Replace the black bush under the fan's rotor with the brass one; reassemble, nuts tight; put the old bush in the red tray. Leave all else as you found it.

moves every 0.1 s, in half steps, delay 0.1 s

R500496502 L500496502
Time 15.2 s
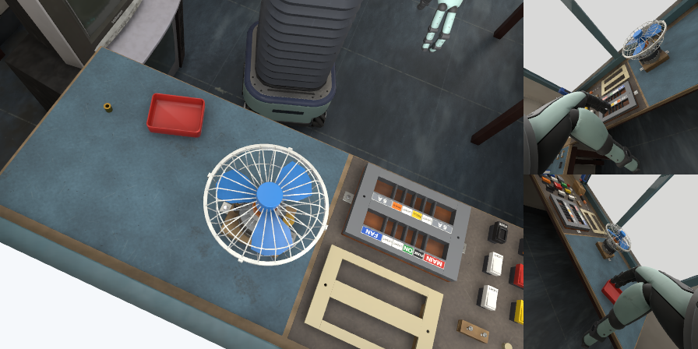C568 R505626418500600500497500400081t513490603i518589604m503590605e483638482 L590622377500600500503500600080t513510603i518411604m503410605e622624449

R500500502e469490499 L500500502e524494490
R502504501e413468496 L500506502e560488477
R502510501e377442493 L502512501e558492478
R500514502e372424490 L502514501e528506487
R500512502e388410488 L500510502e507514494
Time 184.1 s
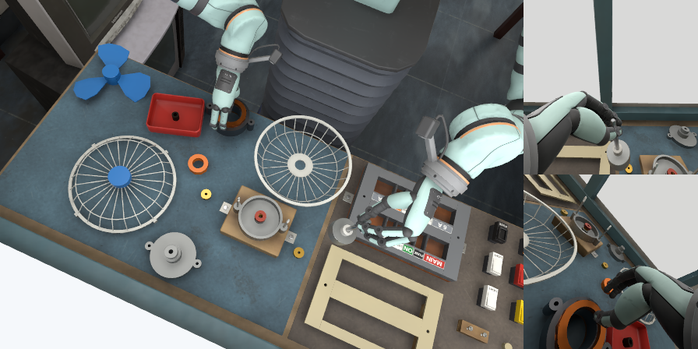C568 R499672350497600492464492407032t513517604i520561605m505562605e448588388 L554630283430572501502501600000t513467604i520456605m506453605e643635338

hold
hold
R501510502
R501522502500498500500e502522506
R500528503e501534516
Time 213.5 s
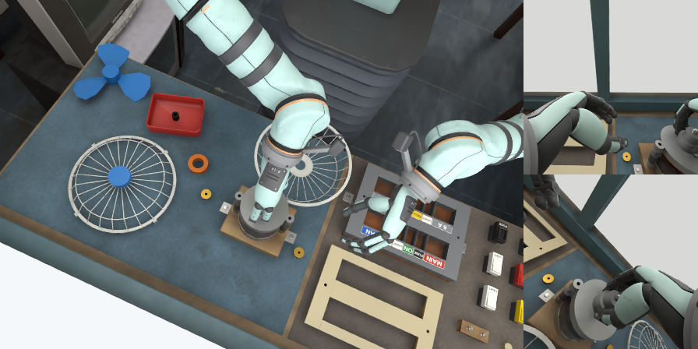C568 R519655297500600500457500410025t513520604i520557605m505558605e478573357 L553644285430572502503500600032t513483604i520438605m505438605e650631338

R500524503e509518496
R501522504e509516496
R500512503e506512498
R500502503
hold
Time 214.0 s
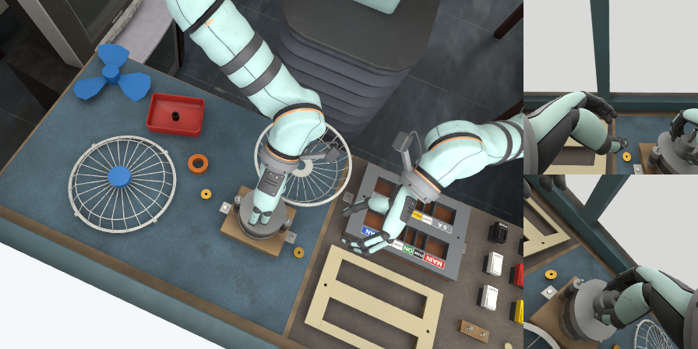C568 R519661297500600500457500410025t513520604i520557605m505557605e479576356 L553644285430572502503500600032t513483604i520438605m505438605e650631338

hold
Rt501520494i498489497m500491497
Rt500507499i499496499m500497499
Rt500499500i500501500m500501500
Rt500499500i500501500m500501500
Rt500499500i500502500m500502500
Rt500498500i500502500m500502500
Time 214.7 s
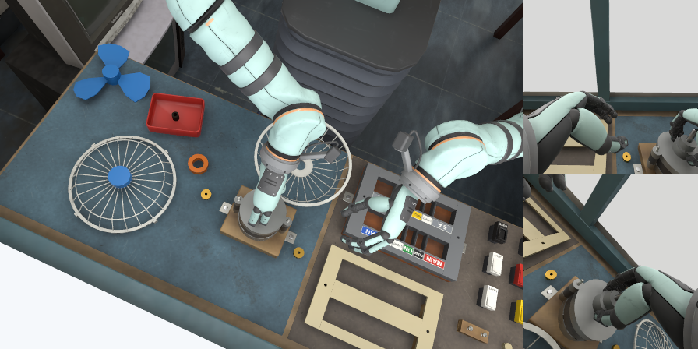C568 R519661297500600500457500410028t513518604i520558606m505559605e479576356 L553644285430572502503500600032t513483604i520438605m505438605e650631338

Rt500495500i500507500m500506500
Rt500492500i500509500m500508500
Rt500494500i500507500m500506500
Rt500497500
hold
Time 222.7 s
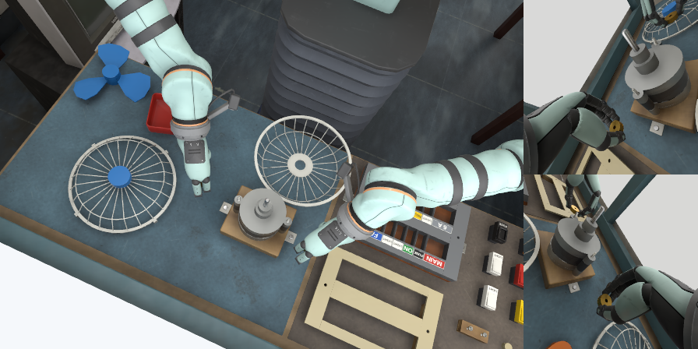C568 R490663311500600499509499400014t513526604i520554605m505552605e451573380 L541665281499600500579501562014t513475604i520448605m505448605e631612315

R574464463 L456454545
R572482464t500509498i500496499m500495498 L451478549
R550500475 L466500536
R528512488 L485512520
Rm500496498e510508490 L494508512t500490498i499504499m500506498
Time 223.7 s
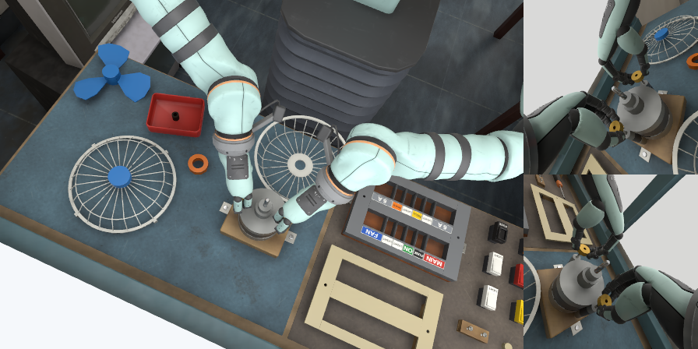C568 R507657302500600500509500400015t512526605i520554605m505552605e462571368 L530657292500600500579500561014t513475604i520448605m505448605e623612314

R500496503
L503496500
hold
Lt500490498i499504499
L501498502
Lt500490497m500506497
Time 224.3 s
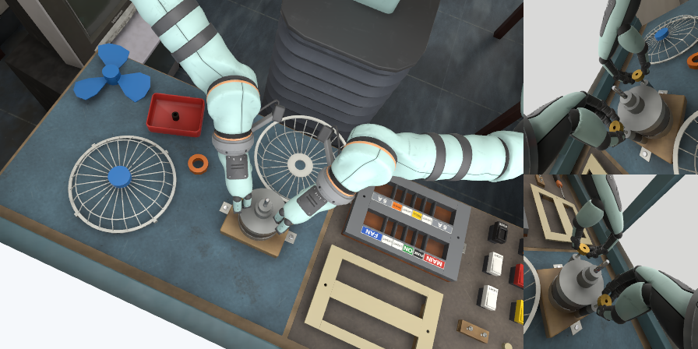C568 R507657302500600500509500400015t512526605i520554605m505552605e462570368 L531657292500600500579500561014t513475604i520448605m505448605e623612314

R501500502 L501500502
R500506503 L502504503
R500508503 L501508504t499489497i500505499
R501508502 L500510503
R501506502t502510497 L501506502
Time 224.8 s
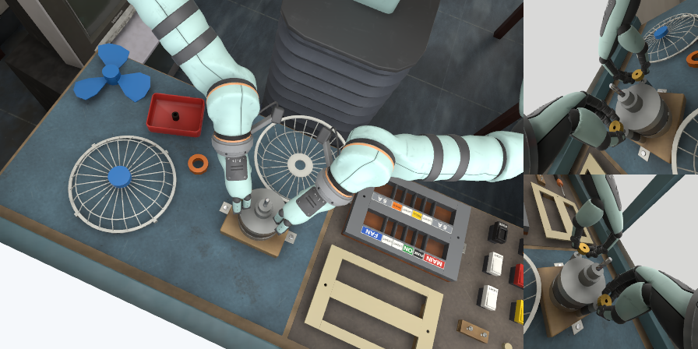C568 R507659302500600500509500400015t512526605i520554605m505552605e462572368 L531659292500600500579500561014t513475604i520448605m505448605e623613315

Li499505498
Lt500488496
Lm500507497
hold
R501500502 L501500502
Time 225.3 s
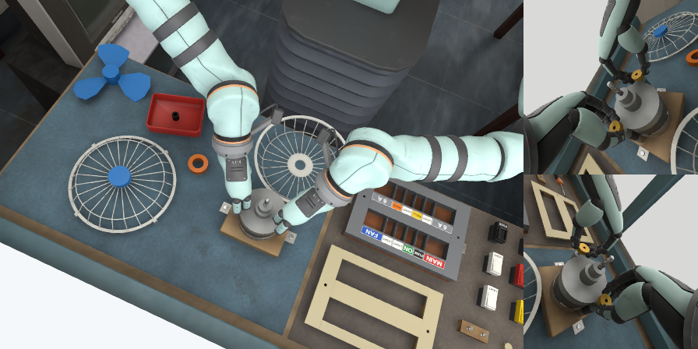C568 R507660302500600500509500400014t514526605i520554605m505552605e462573368 L531660292500600500579500561014t513475604i520448605m505448605e623613315

R500506503 L501506502
R500506503t500505499i499497499m500498499 L501506502t500494499i499502500m500503499
Rt499500500i500499500m500499500 L501502502t500500501i500501500m500500501
R501498502t500499500i500501500m500501500 Lt500501500i500499500m500499500
Rt500498500i500502500m500502500 Lt500501500i500499500m500498500
Rt500498500i500503500m500503500 Lt500502499i500498499m500497499
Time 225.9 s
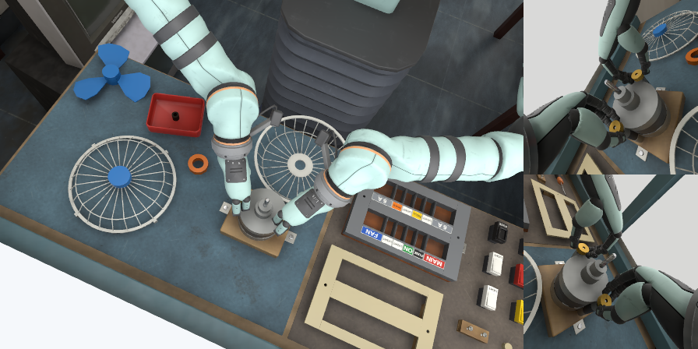C568 R507661302500600500509500400017t513525605i521555606m505553606e462574368 L531662292500600500579500561017t513477605i520447605m505447605e623614315

Rt500497500i500503500m500503500 Lt500503500i500497500m500497500
Rt500492500i500508500m500509500 Lt500508500i500490500m500491500
Rt500490500i500509500m500511500 Lt500509500i500489500m500489500
Ri500507500 Li500491500
Lm501495500
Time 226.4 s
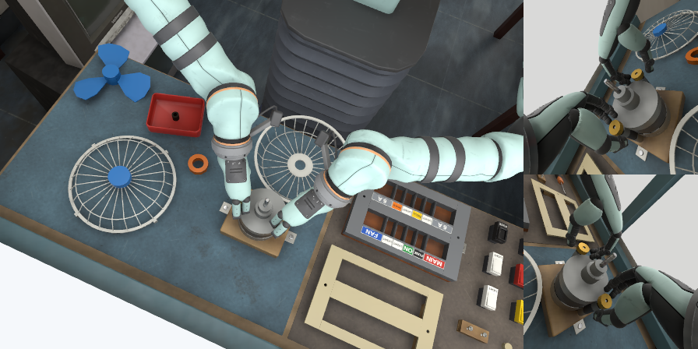C568 R507662302500600500509500400035t513516605i520564606m505563606e462574368 L531662292500600500579500561034t513484604i520437605m505437605e623614315

hold
hold
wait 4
R502498503494498499500 L501498502496498505500
R503500500489498498500 L498498501493498507500
R503496491492500499500 L492496496495500506500
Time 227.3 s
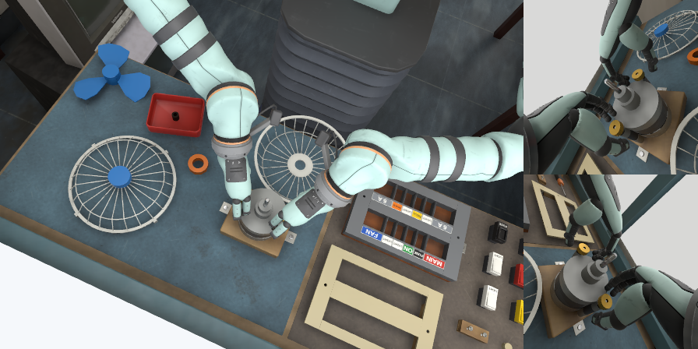C568 R507662302500600498510498400040t513513605i521566606m505566606e461575369 L531662291498600499579502562040t513487604i520434605m506434605e624614316

R503492481496500501500 L483492490
R504494485 L487494492
R501496494
Rt499501500
Lt500497500
R503498500 L502496499
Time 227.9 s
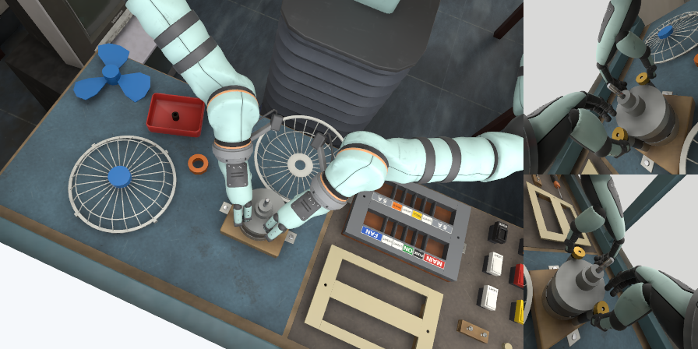C568 R508661299501600494510494401042t513511605i521566606m505566606e462577368 L528661290496600497578506562042t513489604i520434605m506434605e622615316

R514498495t499503500 L502496486t500496500
R524496488t500503499 L503498473
R521496478t501505499e526496477 L493498469t499494500
R510498469 L478496476t499492499
R491498470t501508499 L470498492t501491499
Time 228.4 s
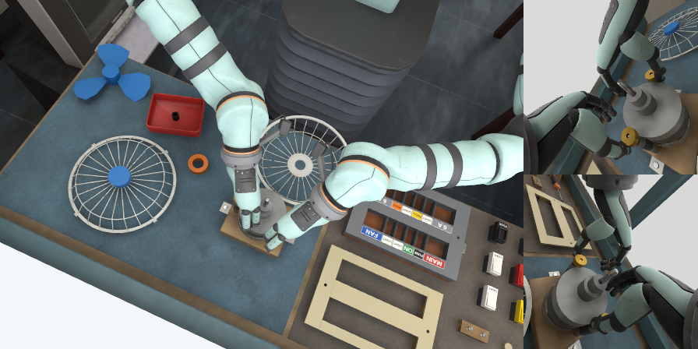C568 R511661295501600494510494401045t513509604i521566606m505566606e465577365 L527661285496600497578505562044t511491605i520434605m506434605e621614315

R475496478t499508500 L467496508
R465496495t497506500 L475496527t503495500
R466496514t497502500 L489496537t503499500
R481496528t498498500 L507496534t502502501
R496496532t500496501 L524496524t501505501
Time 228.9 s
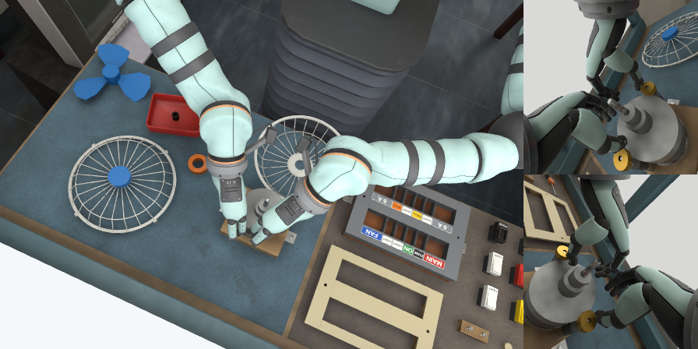C568 R505661293501600494510494401035t513518604i520566606m505566606e465576365 L522661289496600497578506562035t513482604i520434605m506434605e616614316

R513498530t500494501 L533498509t499505501
R526500523 L533498492t498505500
R533498509t503495500 L526498477t496505500
R535498490t505497500 L514498468t493504500
R526498474t505500500 L496498466t492499499
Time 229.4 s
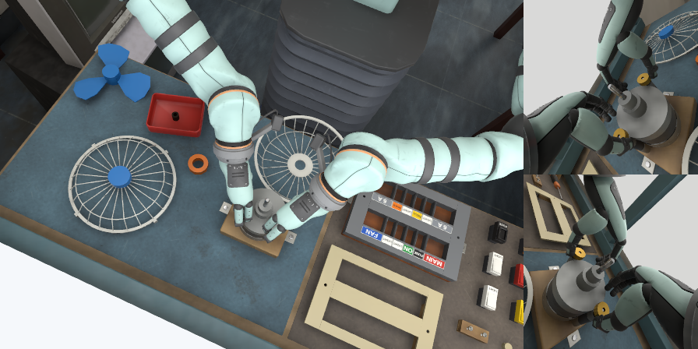C568 R509661298501600494510494401044t511510605i520566606m505566606e462577368 L528661289496600497578506562044t518492605i520434605m506434605e622615316

R509498467t504503500e527494479 L481498472t493495499
R489498471t501504500 L470496489t496492499
R476496483t500504500 L467496508t499493500
R467496498t497504500 L477496526t501495500
R467496516t495501500 L489496537t504497501
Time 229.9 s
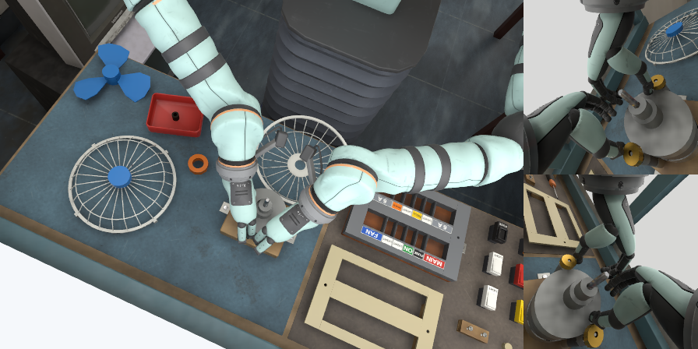C568 R509661291501600494510494401039t518514605i520565606m505566606e467576364 L523662285496600497578505562039t507486603i520434605m506434605e616613315

R478498528t494498500 L506496537t506501501
R491498536t494494500 L522498528t507505502e523504498
R511498536t496492500 L534498513t506510502
R527498528t499492500 L537500496t502512501
R535498508t500495500 L528500478t498512501
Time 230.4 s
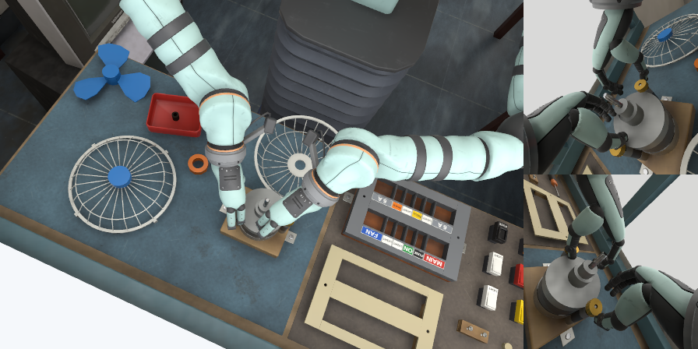C568 R505661298501600494510494401040t509514604i520566606m505566606e462576368 L526661291496600496579506562033t517480604i520434605m506434605e620615316

R534498489t502497500 L516500467t495510500
R524498476t503500500 L499500464t492505500
R507498468t503503500 L482498471t491498500
R489498471t502506501 L470498489t493492500
R473498479t500508500e507488495 L467498508t497489500
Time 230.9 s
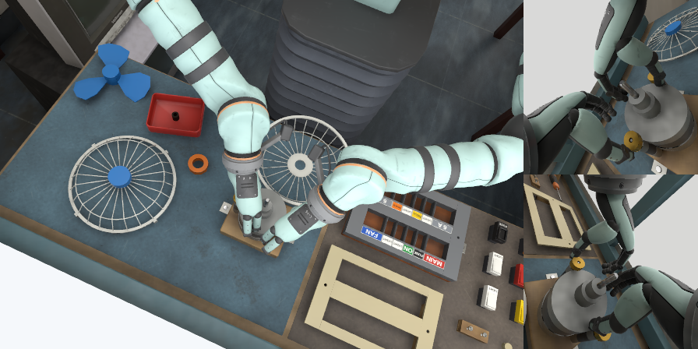C568 R512661293501600494510494401047t514506604i520566606m505566606e466578365 L526661284496600497578505562051t510498604i520434605m506434605e619613315

R465496495t497508500 L476496524t501488500
R463496514t495505500 L488496535t506490500
R475498530t494501500 L503498539t509494501
R490498538t495498500 L518498533t511501501
R511498536t496495500 L531498517t509508502
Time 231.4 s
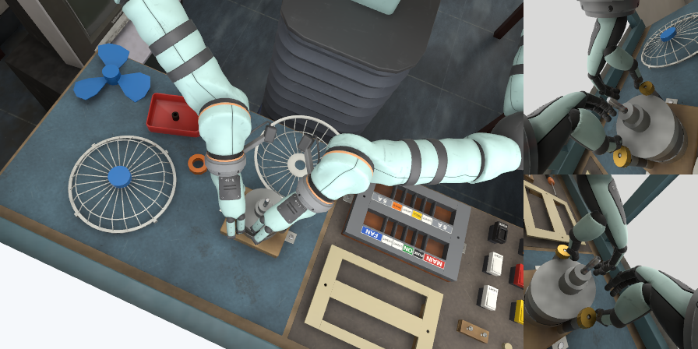C568 R504661294501600494510494401034t512520604i520566606m505566606e464576366 L523661289495600497579506561029t509476603i520434605m506434605e617614316

R526498526t499493501 L537500496t506511502
R535498508t501494501 L528500478t501512501
R535498490t504495501 L518500466t497512501
R524498476t506499500 L502500464t491509500
R510498466t507503500 L485500469t488503501
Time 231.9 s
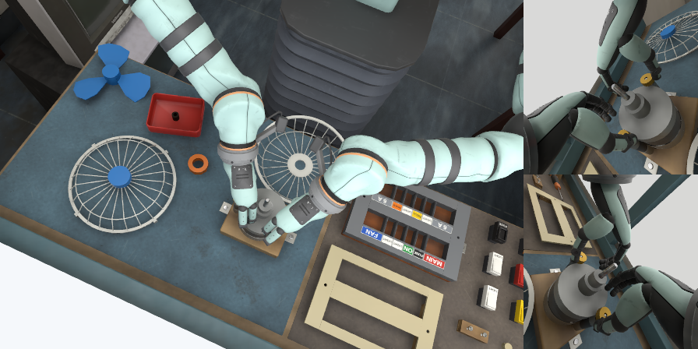C568 R510661298501600494510494401045t507508605i520566606m505566606e463577367 L527661288495600497578506562042t526489604i520434605m506434605e621614315

R492498467t506507500 L476502483t486494501
R477500474t502510500 L472500498t485486501
R466500490t499510499 L476500512t485479500
R463500506t495508499i500501500 L484500523t485474500
R472500522t492502500 L503500525t487473498
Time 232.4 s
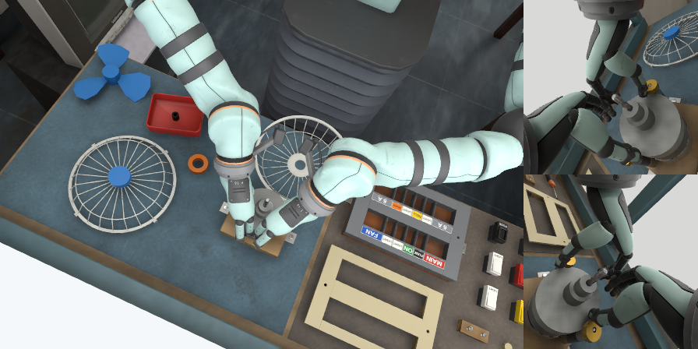C568 R508661292501600494510494401036t521517604i520565606m505566606e466577365 L523661288495600497578505562054t518501604i520434605m506434605e616614316

R487500534t491497501e478496518 L521500520t489478497
R507500534t493492501e488500511 L533496509
R523498530t496489501 L537496496
R521496517t499489501 L528496491t490498499
R513498505t503491501 Lt488502500
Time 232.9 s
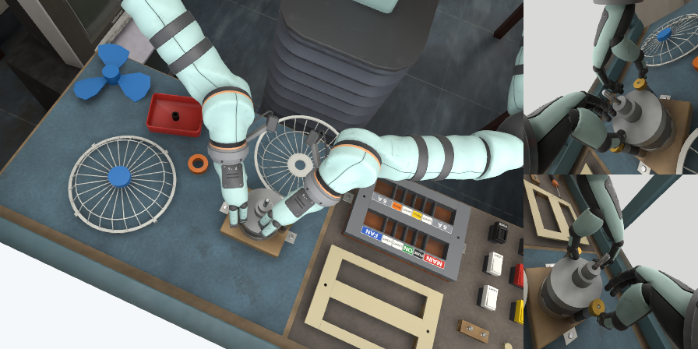C568 R506661299501600494510494401037t507516604i520566606m505566606e461577368 L526662291495600497578506562027t517474602i520434605m506434605e621616316

Rt504494501 Lt486507500
Rt504499501 L512496489t484510500
Rt503502500 Lt482512500
Lt481514500
Lt480514499
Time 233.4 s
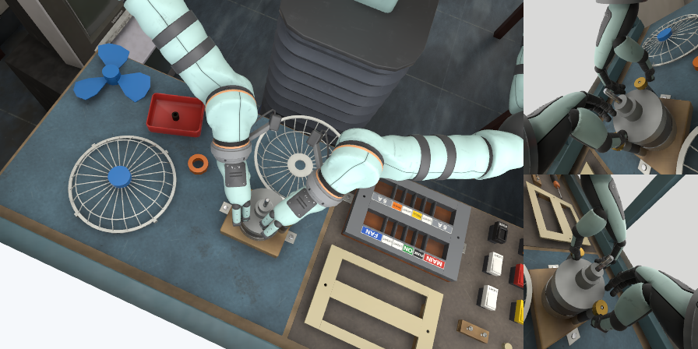C568 R507661299501600494510494401043t512510605i520566606m505566606e462577368 L526661291495600497578506562030t518477603i520434605m506434605e621616316

R507498500t500501500 Lt481509498
R506498498
Rt501503500 Lt508498501
Lt513496502
Rt502505500 Lt513496502
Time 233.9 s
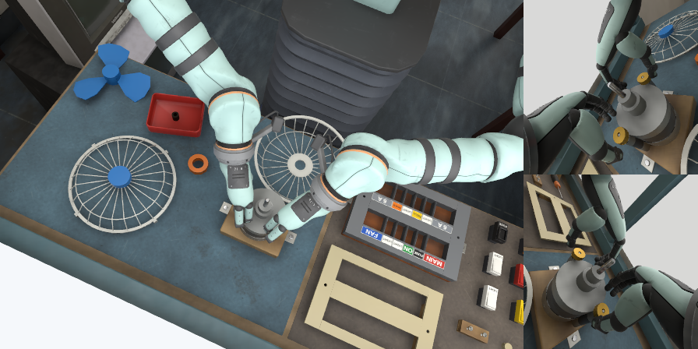C568 R508661298500600494510494401044t511510605i520566606m505566606e462577368 L528662289495600497578506562043t502491603i520434605m506434605e622615316

Rt502505500 L501488502
Rt502505500 L501476502t506497500
Rt502505500 L506476505t505496500
Rt503506500 L515488511t504496500e515494494
L516504513t501499500e514500500
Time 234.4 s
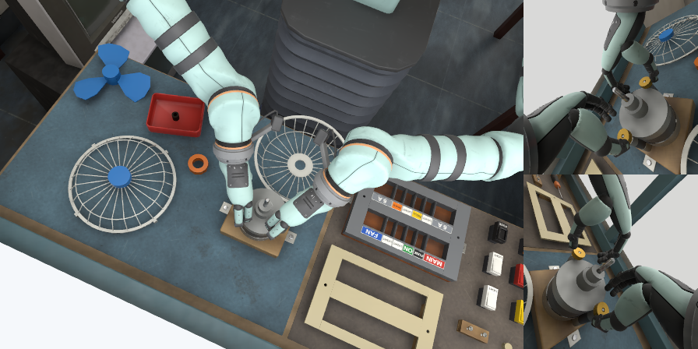C568 R508661298501600494510494401042t512511605i520566606m505566606e462577368 L529658290496600496578506562040t513487604i520434605m506434605e623614315

L510518508t499500500
Rt502506500 L505520504
Rt502506499 Lt499501500
Rt502507499
hold
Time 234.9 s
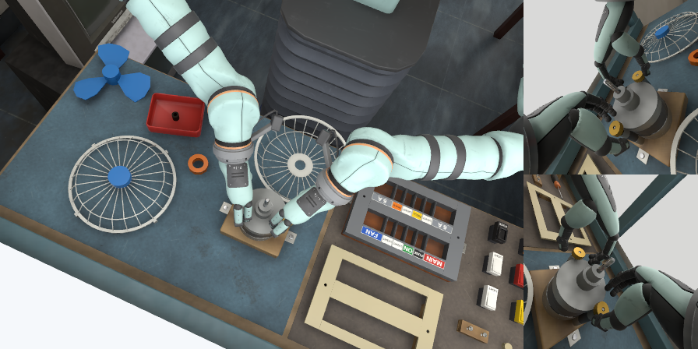C568 R508661299501600494510494401041t513512604i520566606m505566606e462577368 L531662292496600497578506562040t513487604i520434605m506434605e625615316

hold
R515498494 L491496491
R527498486t502507499 L483494483
R522496475 L490496475
R509496467 L499498471498500501500
R492498471 L492496471t498496500
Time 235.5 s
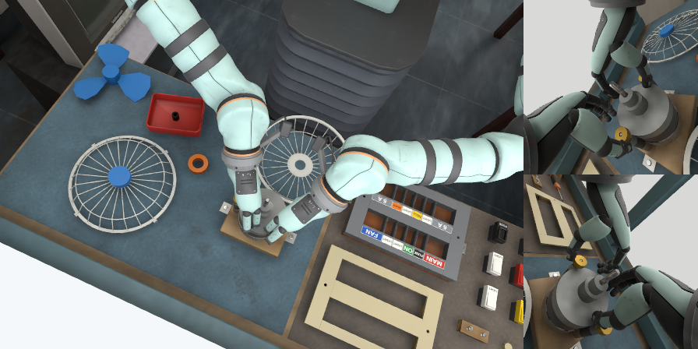C568 R511661295500600494510494401037t515517604i520566606m505566606e465578365 L528662288496600497578505562045t514492604i520434605m506434605e622614316

R477498482t498497501 L480498478t498493500
R469498497t498495501 L469496495t500492500
R468496513 L468496510t501494500
R479496527t499497500 L478496528t503496500
R494498536t499495501e483498514 L492496535t502499500
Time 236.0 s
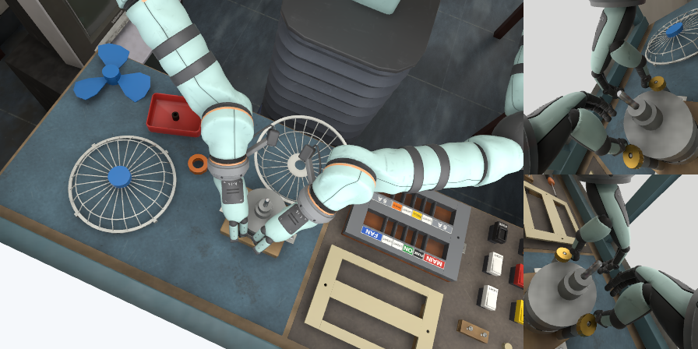C568 R505661292501600494510494401036t514518604i520566606m505566606e465577366 L522662285495600496578506562037t511484604i520434605m506434605e616613315

R512498535t500493501 L510496532t502501500
R526498526t501492501 L524496524t501503500
R536498509t503493500 L533498509t500504500
R539498493t505496500 L536500492
R528496478t506500500 L527498476t496505500
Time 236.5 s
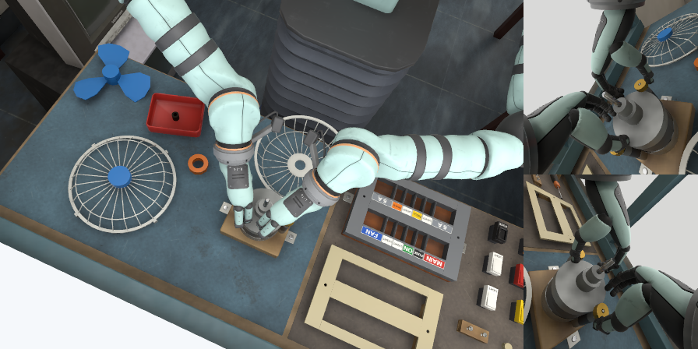C568 R509662298501600494510494401046t509508604i520566606m505566606e462578368 L526662291495600496578506562037t517484604i520434605m506434605e620615316

R513496469t506504500 L515498465t494504500
R492498471t503505500 L495498465t492500500
R477498477t501506500 L479498473t493495500
R469498495t499505500 L468496493t496493500
R468498513t496504500 L468496510t499494500
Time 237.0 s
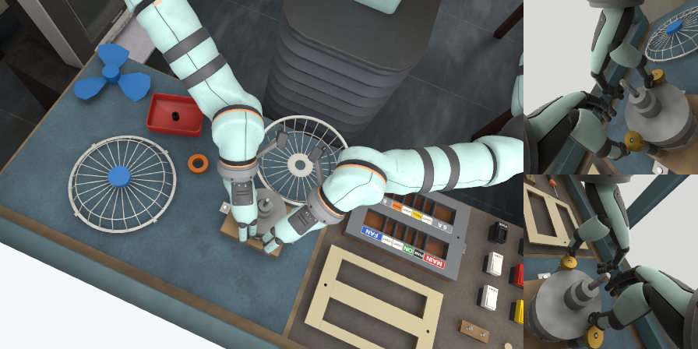C568 R509661291500600494510494401041t517512605i520566606m505566606e467578364 L526662284495600496578506562043t510490604i520434605m506434605e619613315

R476498529t495501500 L477494526t501495500
R490498538t494497500 L492496535t504498500
R511498536t495492500e490500510 L508496536e511504502
R528498529t499490501 L522498528t506504501
R536498514t502490501 L534498510t504507501
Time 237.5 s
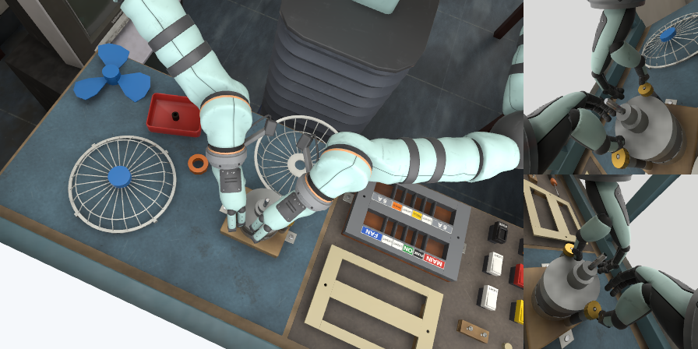C568 R505661297500600494510494401035t508518603i520566606m505566606e462577368 L522661290495600496579506562033t511480604i520434605m506434605e617614316

R538498495t506492501 L539500493t502509501
R530498477t508497501 L530500477t499509501
R514498468t508502501 L518500466t495508500
R495498469t505507500 L498500465t492504500
R478498476t502509500 L481498472500500500500t491497500
